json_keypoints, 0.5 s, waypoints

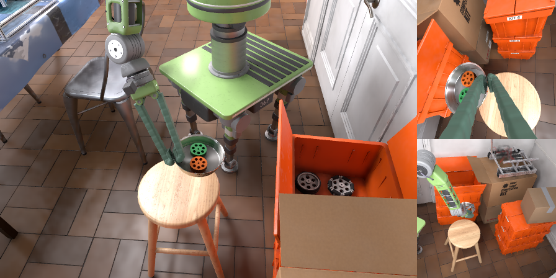R 628 409 679, 6 57 -82, 85 -46 -26, 4. Camera 876 911 1318, -41 -55 -72, -77 64 -5
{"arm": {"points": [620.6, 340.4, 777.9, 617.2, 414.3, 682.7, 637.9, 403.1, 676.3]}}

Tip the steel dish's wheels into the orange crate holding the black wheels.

{"arm": {"points": [582.4, 417.0, 861.0, 572.5, 490.9, 766.5, 590.3, 483.7, 761.1]}}
